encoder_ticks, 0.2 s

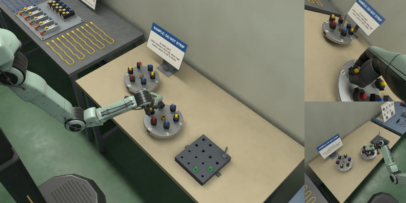R joints 30 21 90 29 -88 -47, 627 -190 977, -1 1 -100, 92 38 -1, 15, tips 20 32 148, 21 79 151, 8 54 76, -14 52 67. Torso joints 768. Base. Camera -74 -1051 2328, 42 51 -75, 77 -64 0
2391,2287,3077,2375,1048,1508,15,20,32,148,21,79,151,8,54,76,-14,52,67,768,0,0,2048

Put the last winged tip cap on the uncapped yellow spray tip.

2378,2260,3118,2320,1092,1614,1,19,34,148,21,77,150,8,54,76,-14,52,67,768,0,0,2048
